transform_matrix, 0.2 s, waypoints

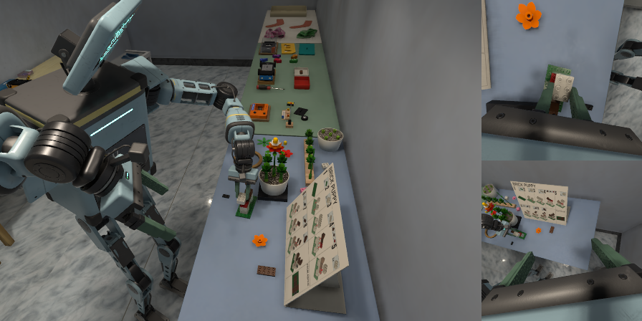R 529 -245 1322, 40 41 -82, 71 -70 0, 110. L 424 242 867, 5 -22 -97, -98 -21 0, 31. Base. Camera 855 -510 1753, -39 67 -63, 88 47 -3
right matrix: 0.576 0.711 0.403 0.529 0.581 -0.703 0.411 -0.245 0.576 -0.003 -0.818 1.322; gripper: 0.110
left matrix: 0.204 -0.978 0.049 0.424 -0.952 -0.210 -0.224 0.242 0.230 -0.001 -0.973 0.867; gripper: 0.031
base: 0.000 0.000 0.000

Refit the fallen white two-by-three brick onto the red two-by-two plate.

left matrix: 0.204 -0.978 0.049 0.426 -0.952 -0.210 -0.224 0.241 0.230 -0.001 -0.973 0.867; gripper: 0.000
